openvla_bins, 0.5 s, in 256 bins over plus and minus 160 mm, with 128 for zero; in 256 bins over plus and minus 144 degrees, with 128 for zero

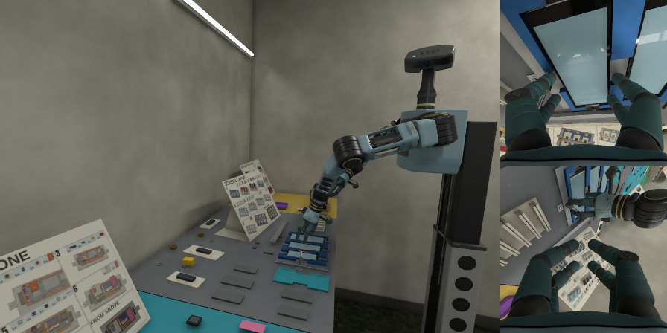R 401 126 1380, -74 57 -35, -18 -68 -71, 12, tips 19 -14 131, 19 14 131, -19 14 131, -19 -14 131. L 252 315 1250, -28 92 29, -51 11 -85, 78, tips 19 47 131, 19 -47 131, -19 -45 131, -19 45 131. Base. Camera 521, 2 -99 -15

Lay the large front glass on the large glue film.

133 123 137 129 129 126 26 128 128 128 128 128 128 128 128 128 128 128 128 128 117 126 128 128 128 177 128 128 128 128 128 128 128 127 128 128 128 128 128 128 128
